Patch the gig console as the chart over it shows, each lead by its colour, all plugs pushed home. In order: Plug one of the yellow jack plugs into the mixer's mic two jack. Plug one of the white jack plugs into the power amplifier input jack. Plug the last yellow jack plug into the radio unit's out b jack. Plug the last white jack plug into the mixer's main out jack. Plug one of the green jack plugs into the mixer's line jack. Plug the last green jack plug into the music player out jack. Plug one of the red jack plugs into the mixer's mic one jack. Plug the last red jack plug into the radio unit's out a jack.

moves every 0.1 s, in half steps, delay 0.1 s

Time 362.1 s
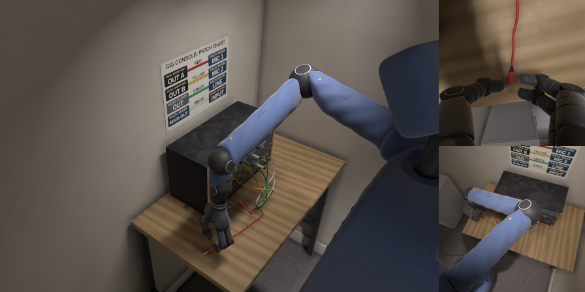C535 R498764465490599492562499422024t500476659i515523660m485522660e579632536

R503542499t500504500i500495500m500496500
R499526497t500505500m500495500
R501518498i500495500m500495500
R501510498t500504500i500494500m500495500
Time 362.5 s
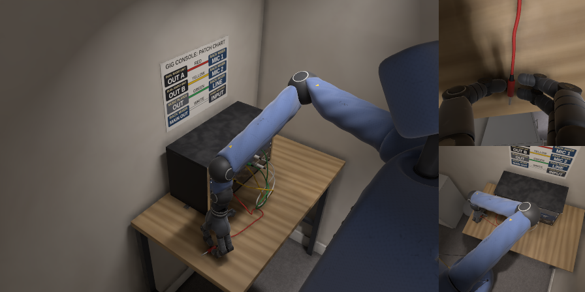C535 R498773465490599491562500421016t500480659i515518660m485518660e579639536

R501506498m500495500
Rt500503500i500496501m500495500
R499504497500500500500t500504500i500497501m500495500
Rt500499500i500497502m500501500
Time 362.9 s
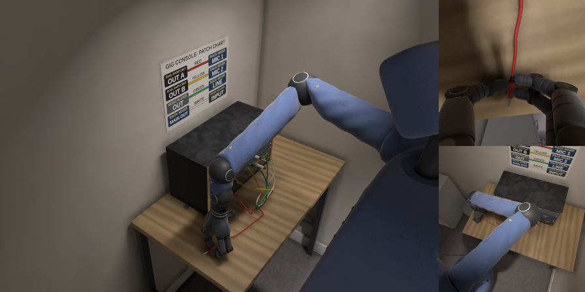C535 R498773465490599492562500421009t500483659i515513659m485514660e579639536

Rt500502498i500499500m500497498
Rt500509494i500493497m500491495
Rt500517490i500489494m500485492
Rt500518489i500487494m500485492
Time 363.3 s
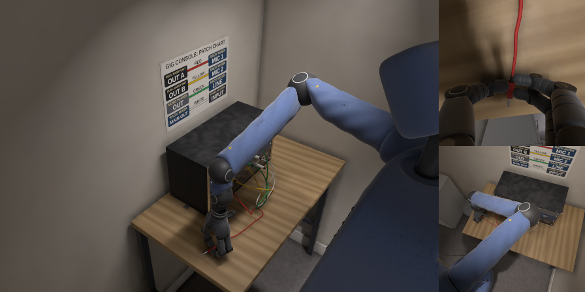C535 R498773465490599492562500421005t500485657i515512658m485512659e578639536

hold
Rm500485492
hold
R501498498i500487494
R501478498
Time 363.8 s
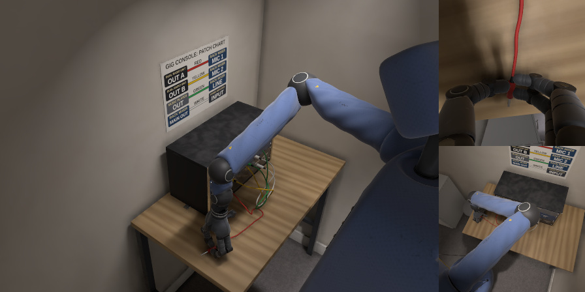C535 R498773465490599492562500421004t500485657i515511658m485512659e579639536

R502452501503502503500
R509420510511512517500
R522400521519524530500e559440526
R531396531526534546500t500514492i500489495m500486494e574444530
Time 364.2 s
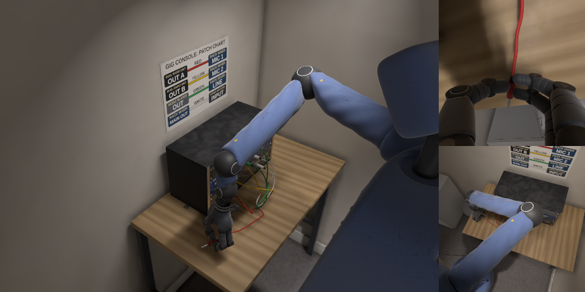C535 R499762467482598497557508418004t500485658i515511658m485512659e582634538

R535400538527542555500m500487494e573462527
R539408544521548559500t500516490i500488494m500485492e578476525
R541410551511552557500t500518489i500486493m500484491
R542416558494560545500
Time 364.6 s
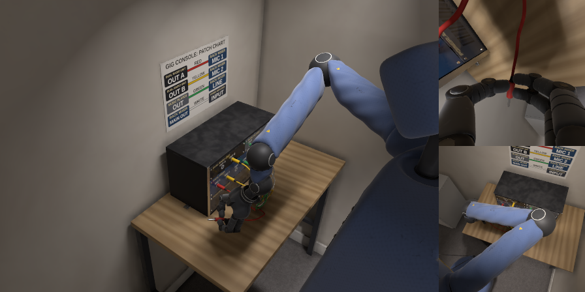C535 R506741477450584522520537409004t500485658i515511659m485512660e597624543

R540426564476564530500
R539438568464564506500t500518488i500486492m500483491e583434512
R539448572454558485500e593434509
R536458569454550470500e586456509
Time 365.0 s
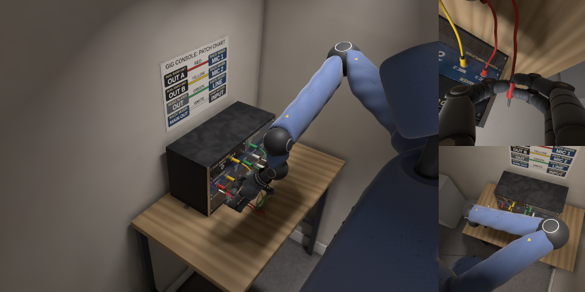C535 R516726493453584529470515406004t500485658i515511659m485512660e617611547

R534468564454542462500e565466503
R524476567460536458500e532472499
R510482572466530460500e505482498
R493490564476520472500e491490497
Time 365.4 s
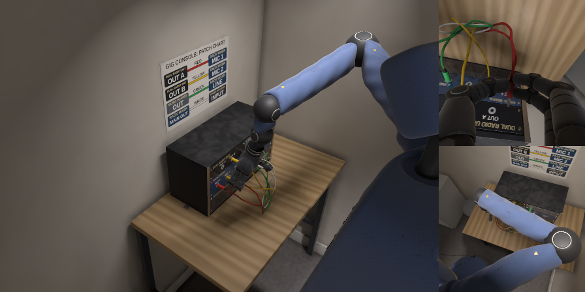C535 R522722505479597514450501414004t500485658i515511659m485512660e626606547

R481500551488510485500e485502499
R485504529
R492500510
hold
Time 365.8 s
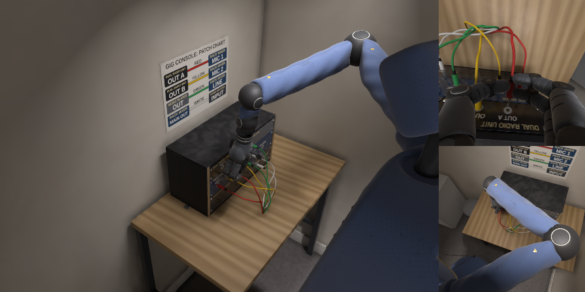C535 R520722514490599506444499417004t500485658i515511659m485512660e624605547

hold
R499498497
R494498500501502498500
R490496503
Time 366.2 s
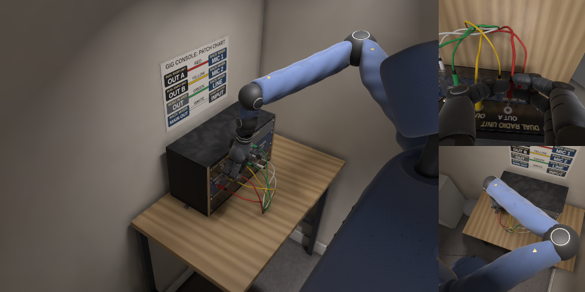C535 R520722514490599507444500417004t500485658i515511659m485512660e624606547

R489496502
R490496503
R490498503
R490498505
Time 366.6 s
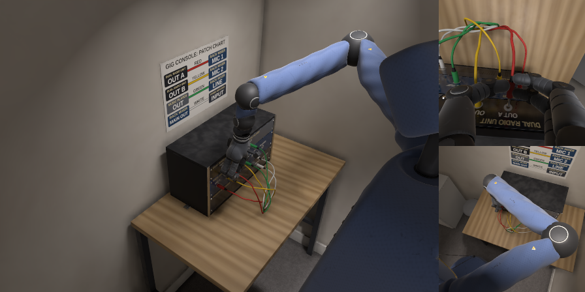C535 R518722516491599507443500418004t500485658i515511659m485512660e621605546

R490498505
R490496503
R490496503
R490498503
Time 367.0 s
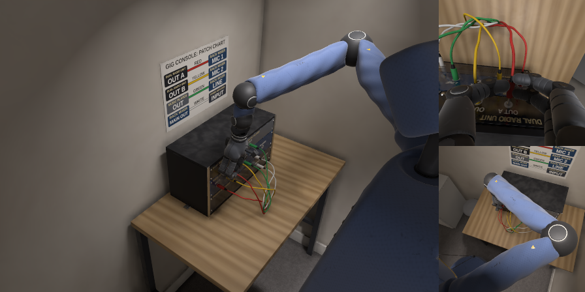C535 R516722517491599507443500418004t500485658i515511659m485512660e620606546

R490498505t500518489i500486493m500484491
R490496505t500519488i500486492m500483490
R487496506
R487498506i500485492
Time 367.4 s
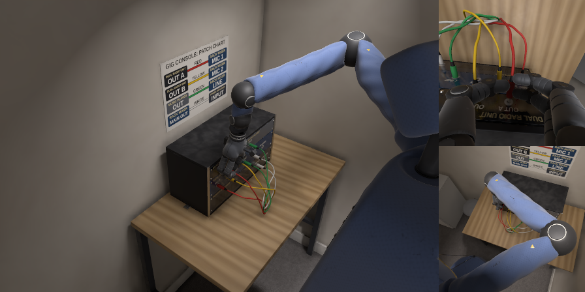C535 R514722518490599507443500418004t500485659i515511659m485511660e619606546

R489498507
R486496508
R484498509
R481498510
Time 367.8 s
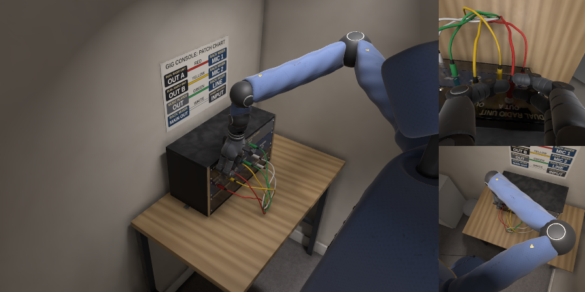C535 R513722520490599507443500418004t500485659i515510659m485512660e618606546

R483498511
R484498509
R484496509
R484496509
